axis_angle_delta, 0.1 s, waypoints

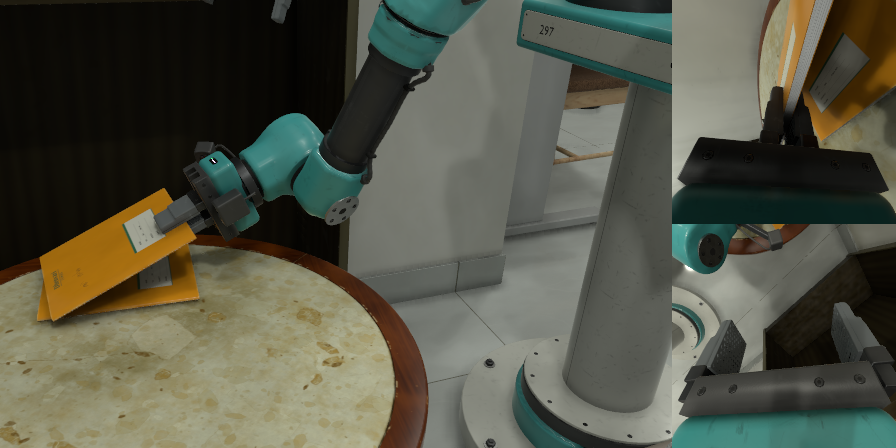R 636 -239 834, 33 15 -93, 80 -57 20, 94. L 793 -69 595, 92 5 -38, -38 -1 -92, 6. Camera 915 675 973, -38 -81 -45, -91 41 3

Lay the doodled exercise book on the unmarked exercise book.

left position: 0.0 0.0 -0.2; rotation: -0.39 -0.46 0.80 0.4; gripper: 4.9
